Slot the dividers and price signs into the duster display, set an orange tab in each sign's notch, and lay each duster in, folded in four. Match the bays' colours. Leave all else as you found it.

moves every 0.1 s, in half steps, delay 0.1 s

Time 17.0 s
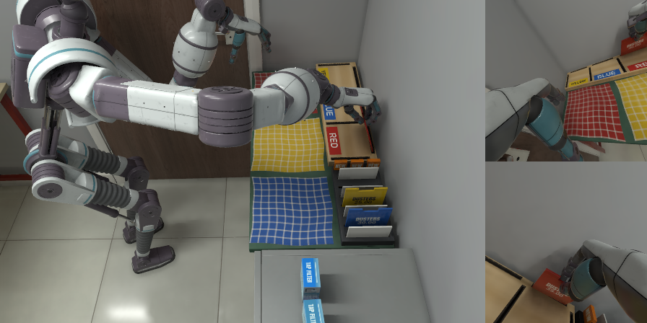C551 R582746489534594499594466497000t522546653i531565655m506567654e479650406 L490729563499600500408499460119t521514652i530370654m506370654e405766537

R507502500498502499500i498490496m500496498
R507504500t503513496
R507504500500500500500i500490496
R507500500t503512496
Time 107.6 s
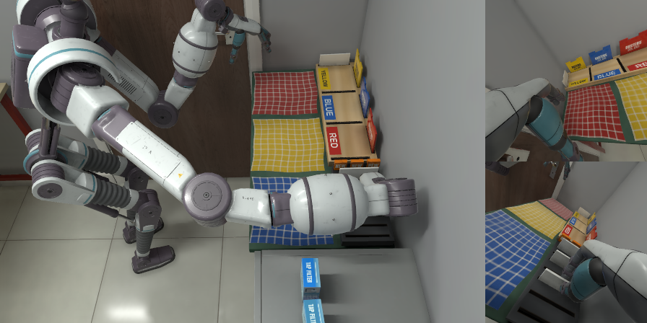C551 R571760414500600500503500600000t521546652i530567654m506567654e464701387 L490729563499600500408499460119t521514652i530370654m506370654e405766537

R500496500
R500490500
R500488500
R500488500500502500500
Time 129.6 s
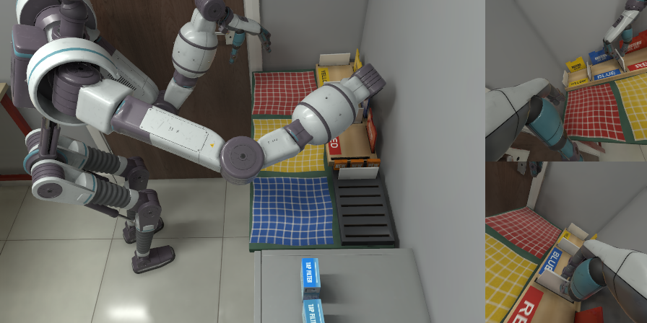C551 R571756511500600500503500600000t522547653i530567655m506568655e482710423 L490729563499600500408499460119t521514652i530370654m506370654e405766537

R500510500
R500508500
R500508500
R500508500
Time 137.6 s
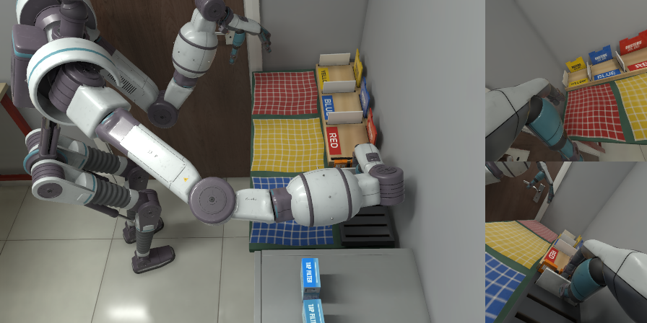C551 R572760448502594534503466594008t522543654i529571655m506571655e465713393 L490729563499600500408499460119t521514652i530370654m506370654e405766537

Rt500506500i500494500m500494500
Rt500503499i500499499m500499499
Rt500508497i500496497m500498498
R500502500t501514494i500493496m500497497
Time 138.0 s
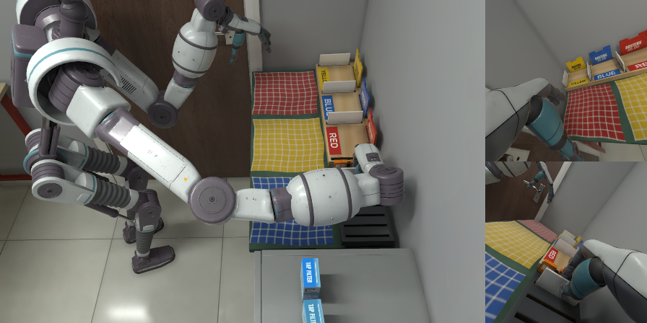C551 R572760448502594534503466594003t522545654i530568655m506569655e465713393 L490728563499600500408499460119t521514652i530370654m506370654e405766537

Rt501515494i500491496m500495497
Rt501515495i499490497m500494498
hold
hold
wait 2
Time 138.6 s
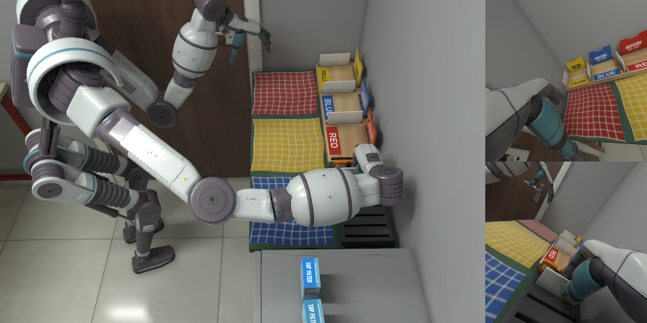C551 R572760448502594534503466594001t521546653i529567655m506568655e465713393 L490729563499600500408499460119t521514652i530370654m506370654e405766537

R499496502494500501500
R499492504487500501500
R500488507484500501500
R499490504482500502500
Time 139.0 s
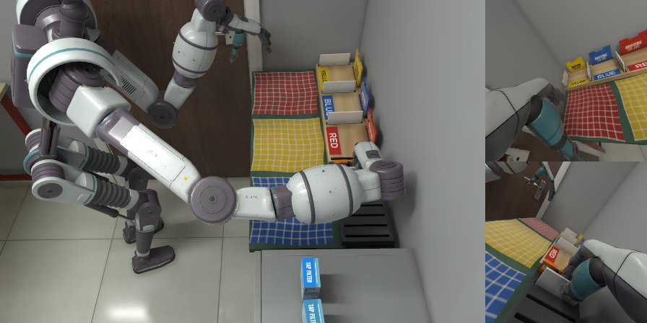C551 R572759449501596528503472596001t521546653i529567654m506567655e465712393 L490729563499600500408499460119t521514652i530370654m506370654e405766537

R499490504482500502500
R500492503483500500500
R500494503483500500500
R499492504483500500500
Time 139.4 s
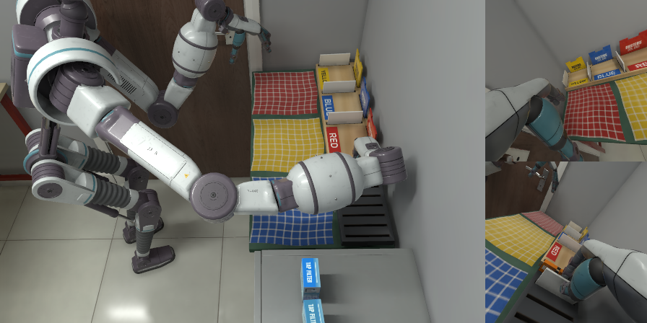C551 R572757449500599515503485599000t521546653i529566654m506567654e467709393 L490729563499600500408499460119t521514652i530370654m506370654e405766537

R499492504482500502500
R499490504484500501500
R500490503490500500500e507484500
R500490500493500500500
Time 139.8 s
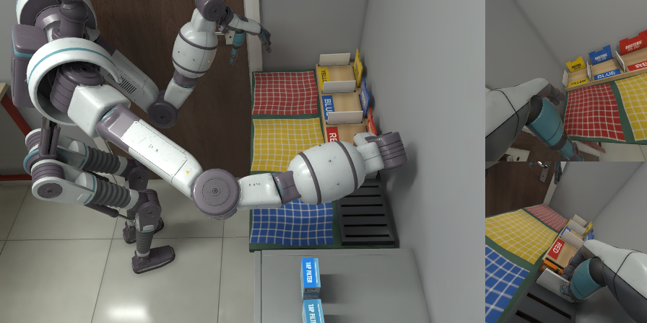C551 R571756449500600503503497600000t521546653i529566654m506567654e468706394 L490729563499600500408499460119t521514652i530370654m506370654e405766537

R500486500
R500486500
R501488498
R500492500
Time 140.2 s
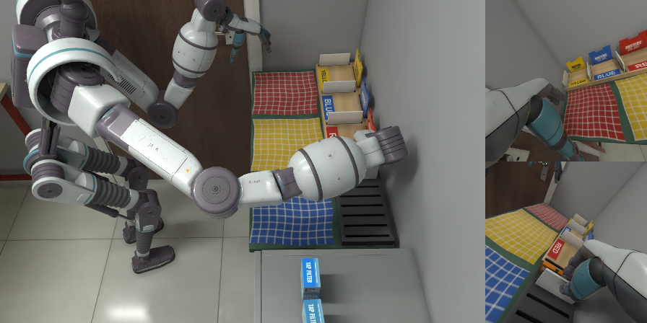C551 R572753449500600501503499600000t521546653i529566654m506567654e469704393 L490729563499600500408499460119t521514652i530370654m506370654e405766537

R500496500
R500498500
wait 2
R500490500
R499478502
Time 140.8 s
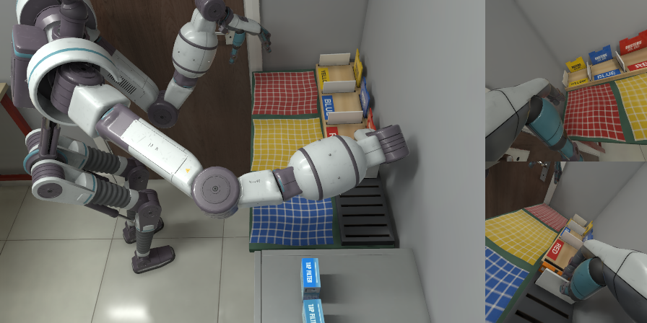C551 R572752449500600501503499600000t521546653i529566654m506567654e469704393 L490729563499600500408499460119t521514652i530370654m506370654e405766537

R499466502
R499456502497500500500
R498448503
R497448510
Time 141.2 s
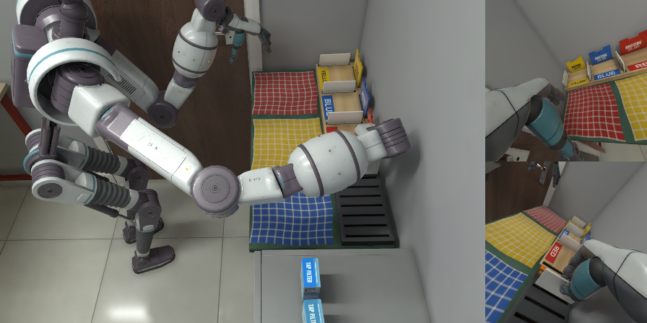C551 R572746449500600500503500600000t521546653i529566654m506567654e469702393 L490729563499600500408499460119t521514652i530370654m506370654e405766537

R496462527
R496476544
R497490557e510498514
R496498561e511500515
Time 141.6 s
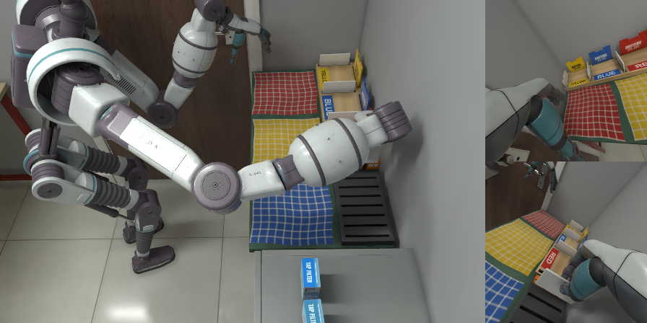C551 R571737455500600500503500600000t521546653i529566654m506567654e471700394 L490728563499600500408499460119t521514652i530370654m506370654e405766537

R497504559
R496512554
R499526536
R499542519
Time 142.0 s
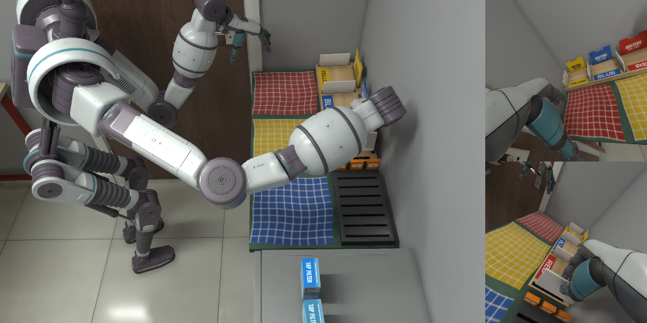C551 R570738467500600499503501600000t521546653i529566654m506567654e473701398 L490729563499600500408499460119t521514652i530370654m506370654e405766537

R500550507
R499548502
R500536500
R500526500
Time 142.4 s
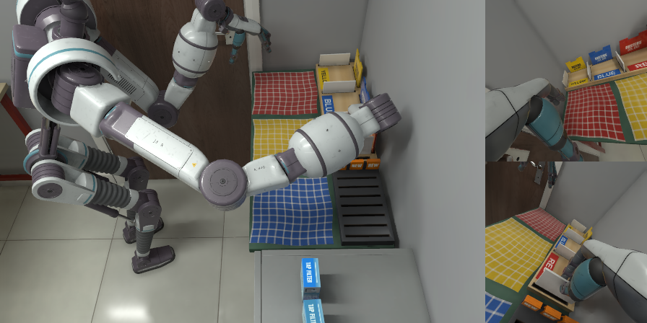C551 R570748470499600500503500600000t521546653i529566654m506567654e473705399 L490729563499600500408499460119t521514652i530370654m506370654e405766537

R500512500
hold
hold
R500502500
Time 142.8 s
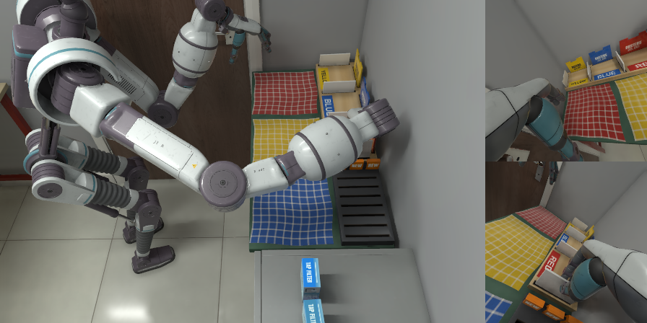C551 R570751470500600500503500600000t521546653i529566654m506567654e472706400 L490729563499600500408499460119t521514652i530370654m506370654e405766537

R500504503
R501506506501500498500
R501506506
R499508504
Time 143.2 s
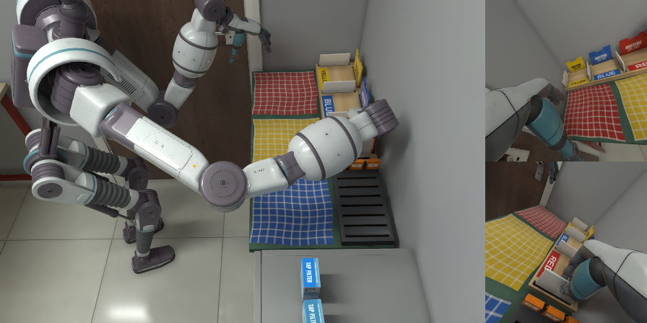C551 R570752471500600500503500600000t521546653i529566654m506567654e472707400 L490729563499600500408499460119t521514652i530370654m506370654e405766537

R499508502m501497499
R500508500
R500508500
R500510500
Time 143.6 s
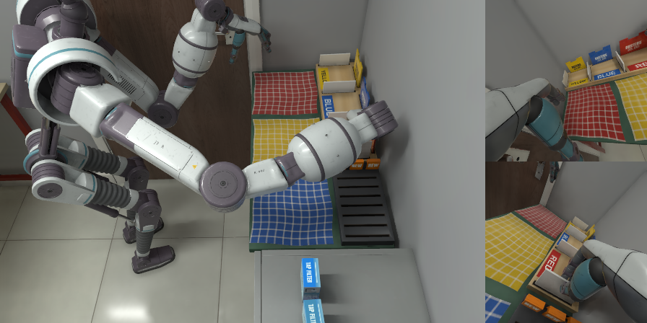C551 R570754471500600500503500600000t521546653i529566654m506567655e472707400 L490729563499600500408499460119t521514652i530370654m506370654e405766537

R500508500
R500508500
R499508502e500496497
R500508500
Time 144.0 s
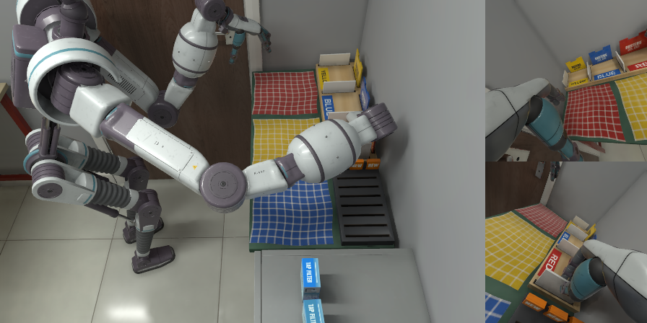C551 R570756471500600500503500600000t521546653i529566654m506567655e472708400 L490729563499600500408499460119t521514652i530370654m506370654e405766537

R500506500
R500508500
R500508500
R500508500
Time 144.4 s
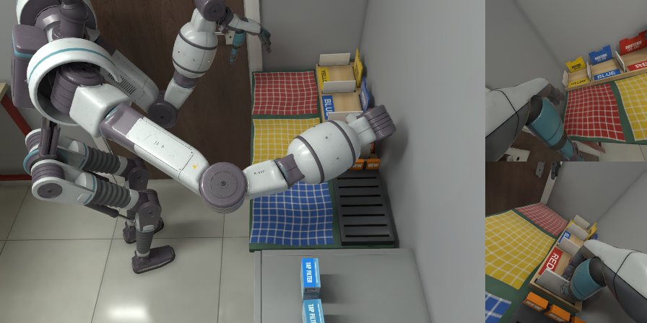C551 R570758471500600500503500600000t521546653i529566654m506567655e472708400 L490729563499600500408499460119t521514652i530370654m506370654e405766537

R500510500
R502512501
R500512503
R499498502
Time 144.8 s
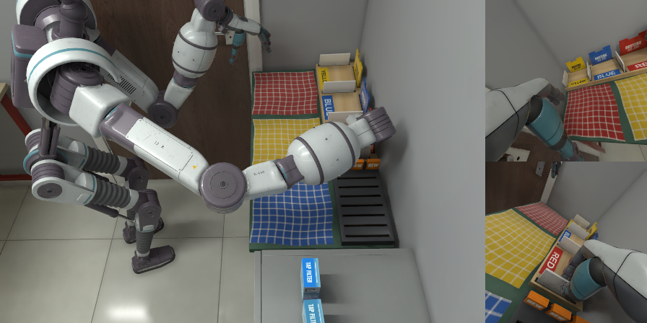C551 R570759471500600500504500600000t521546653i529566654m506567655e472709400 L490728563500600500408500460119t521514652i530370654m506370654e405766537

hold
R500498503
hold
hold
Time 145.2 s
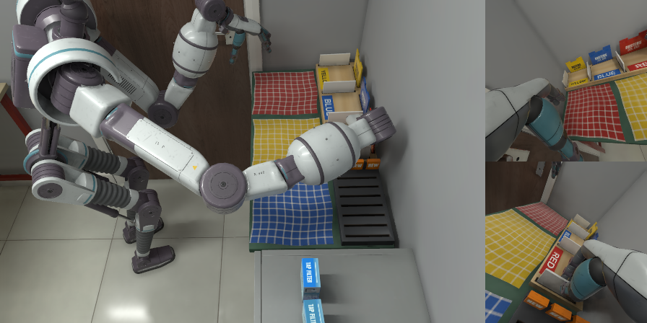C551 R570759471500600500503500600000t521546653i529566654m506567655e472709400 L490729563499600500408499460119t521514652i530370654m506370654e405766537

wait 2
R500500503
R500502500
R500504500
R500506500
R500506500
R501508498
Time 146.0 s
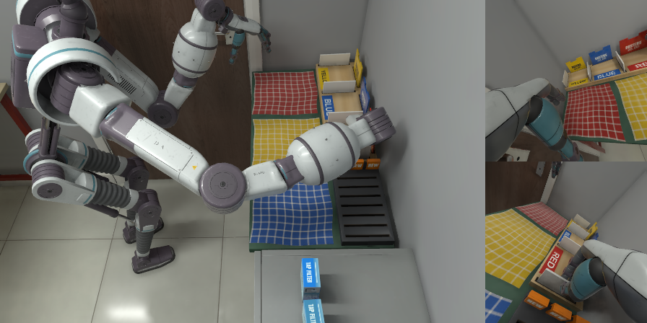C551 R570759470500600500503500600000t521546653i529566654m506567655e472709400 L490728563500600500408499460119t521514652i530370654m506370654e405766537

R501508498
R500506497
hold
R500502500
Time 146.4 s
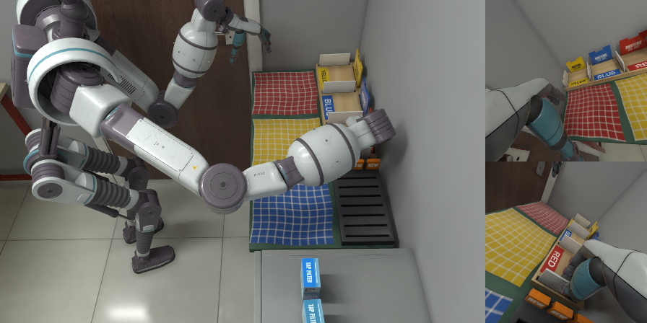C551 R570760470500600500503500600000t521546653i529566654m506567655e471709400 L490729563499600500408499460119t521514652i530370654m506370654e405766537

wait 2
Rt501509497i500496498m500498498
Rt500501500i500499500m500499500
Rt500499500i500501500m500501500
hold
Rt500499500i500501500m500501500
Ri500501500m500502500
Rt500496500i500505500m500505500
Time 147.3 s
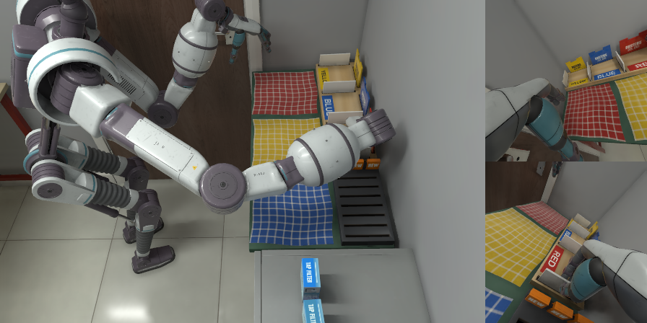C551 R570760470500600500503500600004t521544653i529568655m506569655e471709400 L490729563499600500408499460119t521514652i530370654m506370654e405766537

Rt500495500i500506500m500506500
Rt500496500
Rt501500500
hold
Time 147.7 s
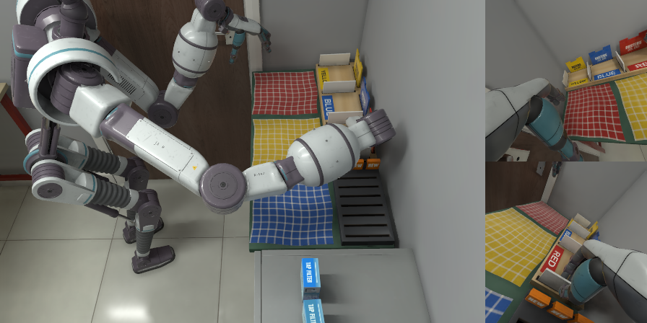C551 R570760470500600500503500600014t521540653i529574655m506575655e471709400 L490729563499600500408499460119t521514652i530370654m506370654e405766537

hold
Rt500501500
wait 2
R500494500m499500500
R500486500
R500476500
R500468500
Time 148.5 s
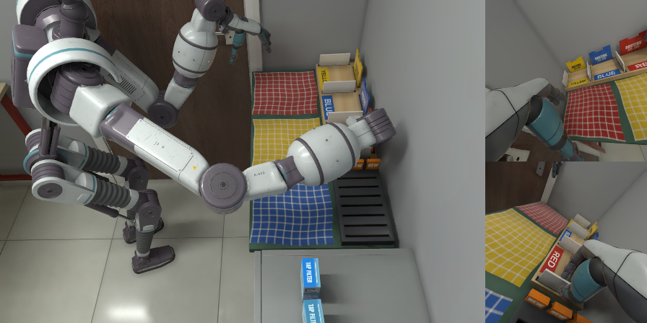C551 R570759470500600500503500600013t522541653i529574655m506575655e471709400 L490729563499600500408499460119t521514652i530370654m506370654e405766537

R498462499
R496462495502502501500
R490468483507500500500
R482474473513500499500
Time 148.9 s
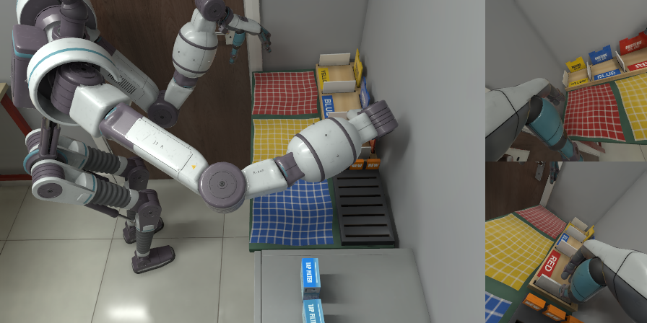C551 R570751470500600501504499600013t522541653i529574655m505575655e472706399 L490729563499600500408499460119t521514652i530370654m506370654e405766537

R477478467517500500500
R477482464519500501500
R479484468517500500500
R482488473514500500500e474492467
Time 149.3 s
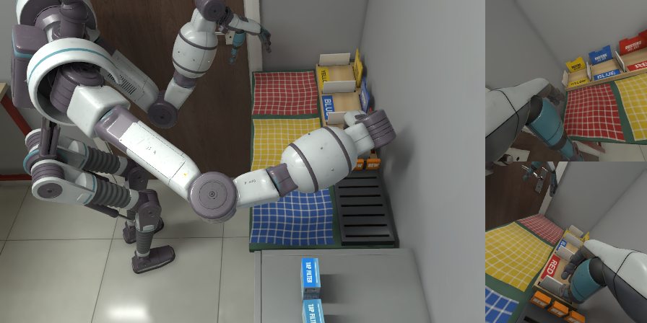C551 R565746464501599512504488599013t522541653i529574655m505575655e466706390 L490728563499600500408499460119t521514652i530370654m506370654e405766537

R485490480512500501500
R490492486507500500500
R496498492
R500500497502500501500
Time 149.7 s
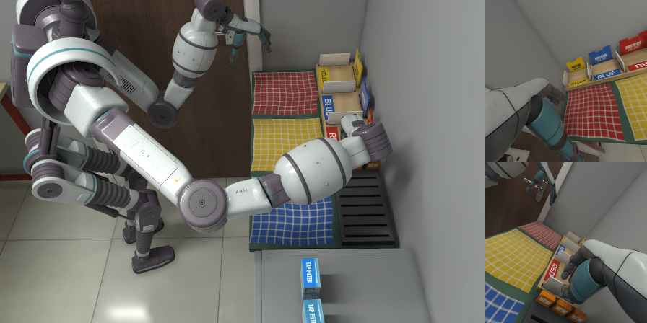C551 R562744459501598520504480598013t522541653i529574655m505575655e461705385 L490729563499600500408499460119t521514652i530370654m506370654e405766537

hold
hold
Ri501501500
Rt500494501i500509502m501496497
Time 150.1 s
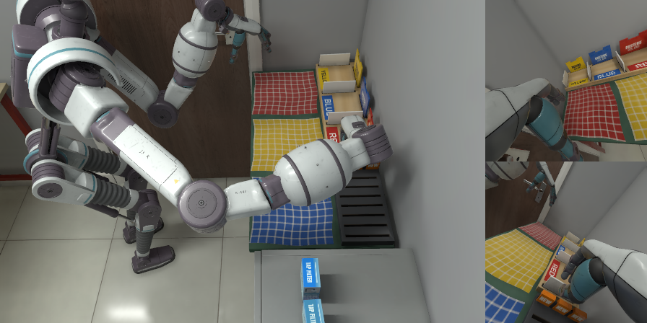C551 R562744459501598521504479598013t521541653i529574655m505575655e461705384 L490729563499600500408499460119t521514652i530370654m506370654e405766537

Rt499478503i498526504m501484482
Rt500459501i495540501m502478460
Rt500454498i493544496m502487450
Rt501466496m502498460
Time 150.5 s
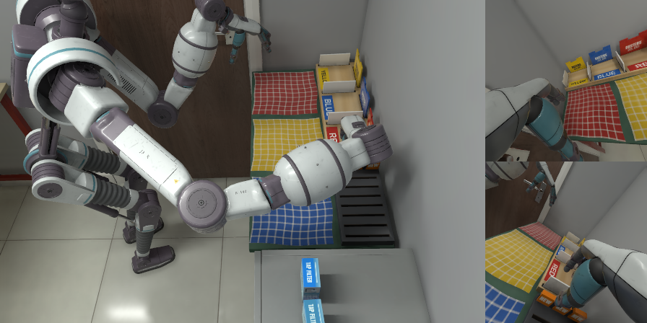C551 R562744459501598521504479598048t521512656i526607658m508554624e461705384 L490729563499600500408499460119t521514652i530370654m506370654e405766537

Rt500482496m501502479
Rm500500492
Ri499502499
hold
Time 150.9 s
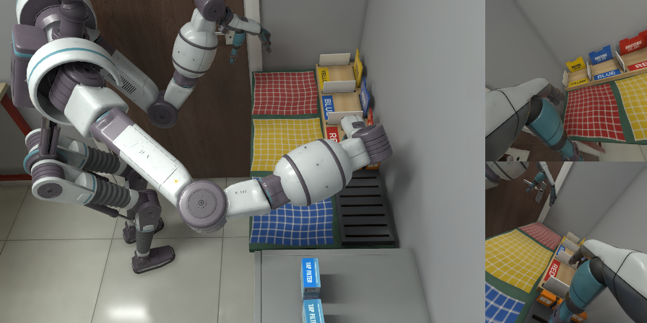C551 R562744459501598521504479598084t521487652i522628653m508555593e461705384 L490729563499600500408499460119t521514652i530370654m506370654e405766537

Rt500508502i499497501
Rt500512502i499494501
R497502500t500514501i500492501
Rt500512500i500490500
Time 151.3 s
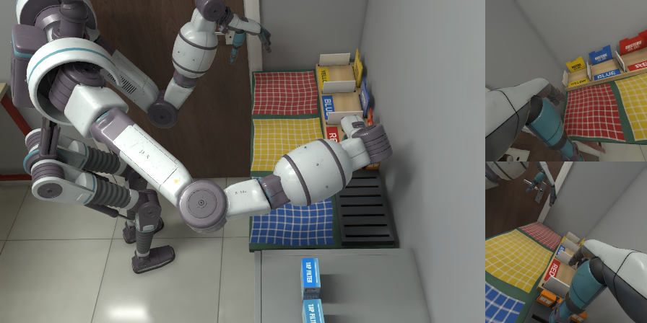C551 R562744459501598521504479598072t521495654i521622655m508554593e461705384 L490729563499600500408499460119t521514652i530370654m506370654e405766537

R498502499t500510500i500490500
Rt500509500i500490500
R498502499t500510500i500490500
R498502499t500510500i500490500
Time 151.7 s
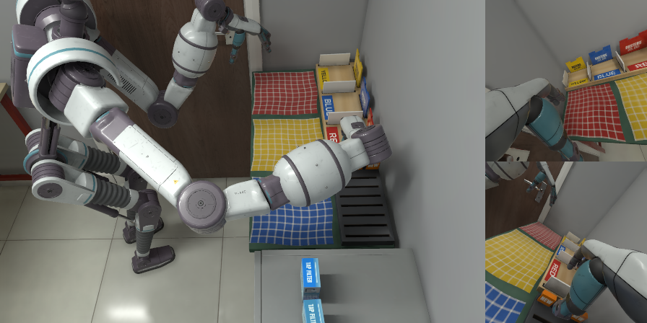C551 R562744459501598521504479598053t521508654i521609655m508554593e461705384 L490729563499600500408499460119t521514652i530370654m506370654e405766537

R498502499500498500500t500510500i500490500
R498502499t500509500i500490500
R498502499t500509500i501490500
R498502499t500509500i501489500
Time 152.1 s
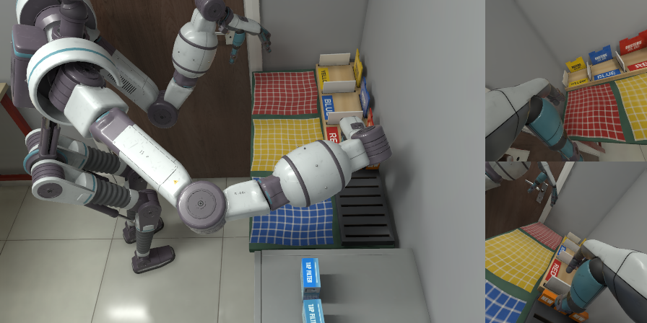C551 R561745459501598521503479598035t521520654i522596655m508554593e460705384 L490729563499600500408499460119t521514652i530370654m506370654e405766537

R498502499t500509500i501489500
R497502500t500510500i500494500
Rt500503500i500494500
R498502499t500504500i500496500
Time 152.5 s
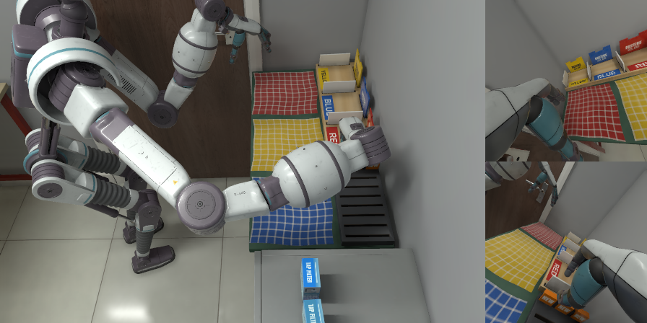C551 R561745459501598521503479598018t521531654i523586655m508554593e460705384 L490729563499600500408499460119t521514652i530370654m506370654e405766537

Rt500502499i500496499
R498502499t500508498i501492498m500500498
Rt500502500i500499500m501500500
R498502499t500503500i500497500m500500499
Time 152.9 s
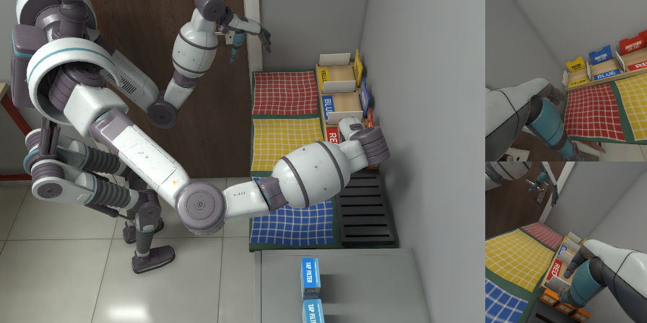C551 R560745458501598521503479598010t521536652i523579654m508554592e460705383 L490729563499600500408499460119t521514652i530370654m506370654e405766537

Rt501506499i501494499m500500497
R498502499t500499500i500502500m500500501
hold
R498502499
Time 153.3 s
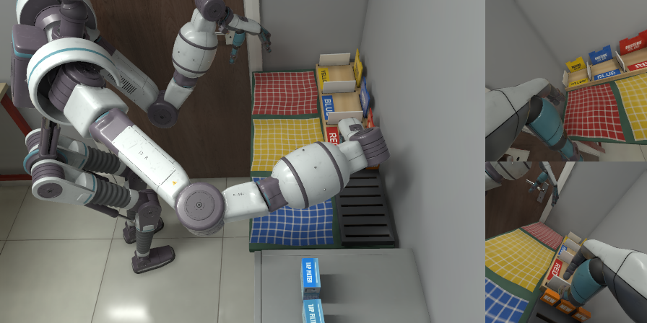C551 R560746458501598521503479598007t522538652i524578654m509554591e460705383 L490729563499600500408499460119t521514652i530370654m506370654e405766537

hold
R498502499
hold
R498502499
hold
R498500499
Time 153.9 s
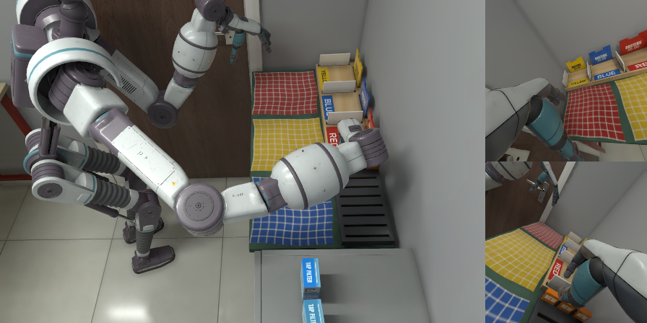C551 R560746458501598521503479598012t521535653i523581655m509554593e459705383 L490729563499600500408499460119t521514652i530370654m506370654e405766537

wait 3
Rt500506501i502504500m499499495
Rt502516496
Rt502516496i502504500m499499495
Rt503516495i502504500m499499496
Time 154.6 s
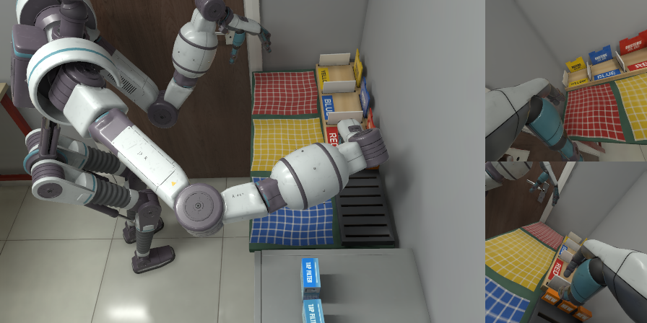C551 R559746458501598521503479598007t522541653i525584655m508554589e459705382 L490729563499600500408499460119t521514652i530370654m506370654e405766537

Rt503513495i503505500m500499496
Rt502512495i502505500m500499496
Rt502511496i503506500m500499497
Rt502509497i502506500m500498497
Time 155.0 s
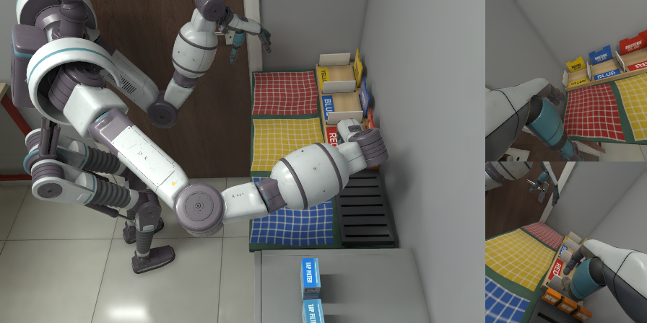C551 R559746458501598521503479598000t525560646i528589655m508552584e459705382 L490729563499600500408499460119t521514652i530370654m506370654e405766537

Rt502508497i502506500m500498497
Rt502508497i501506500
Rt501506497i500504500
hold
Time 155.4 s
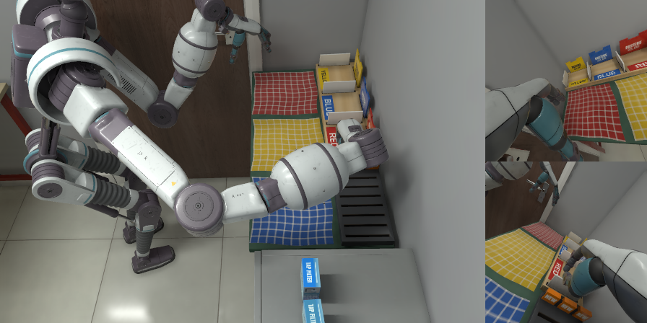C551 R559746458501598521503479598000t528570642i530597655m507550581e459705382 L490729563499600500408499460119t521514652i530370654m506370654e405766537

Rt500502499i499509500
Ri500509500
Ri500509500
Rt500501500i500506500
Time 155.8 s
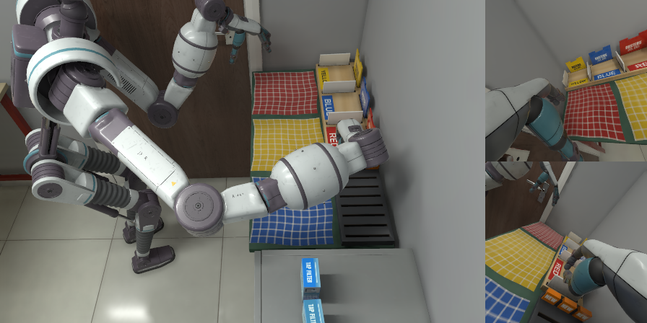C551 R559746458501598521503479598000t528573641i530605655m507550580e459705382 L490729563499600500408499460119t521514652i530370654m506370654e405766537

Ri500504500
hold
Rt500501499
Rt499499500
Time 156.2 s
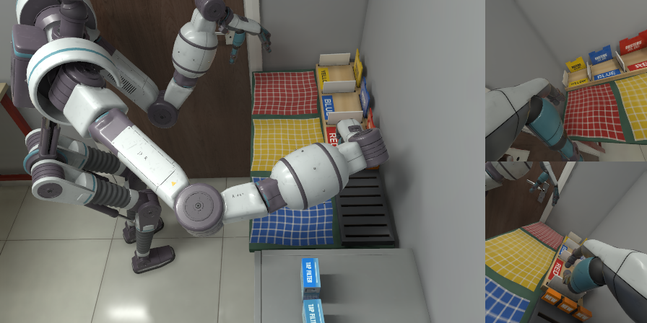C551 R559746458501598521503479598000t528574641i530611655m507550580e459705382 L490729563499600500408499460119t521514652i530370654m506370654e405766537

Rt499497501
Rt499496501
Rt499497501
hold
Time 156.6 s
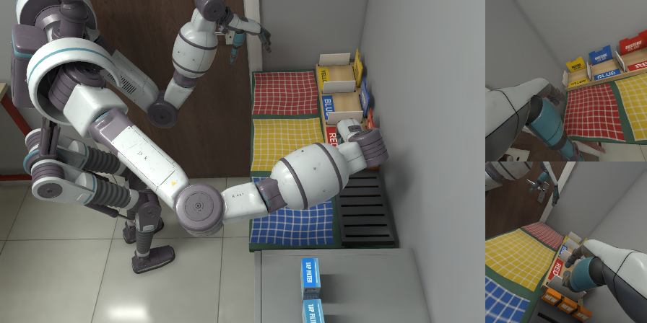C551 R559746458501598521503479598000t527571642i530611655m507550580e459705382 L490729563499600500408499460119t521514652i530370654m506370654e405766537

hold
R501504498503500500500
R501508496506500499500
R501514491508500499500
R501516488510500500500
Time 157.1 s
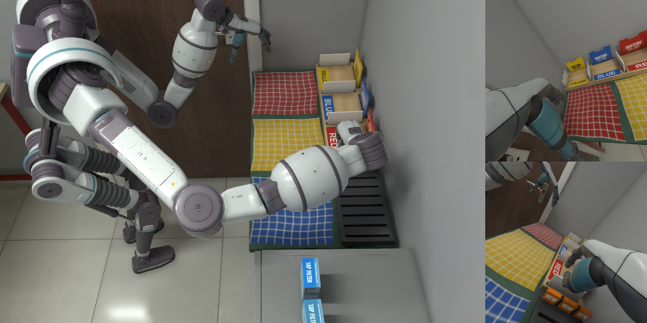C551 R560747457501597523503477597000t527570642i530611655m507550580e459706382 L490729563499600500408499460119t521514652i530370654m506370654e405766537

R502520487513500499500
R502524484514500500500
R502524484514500500500
R502524484516500499500
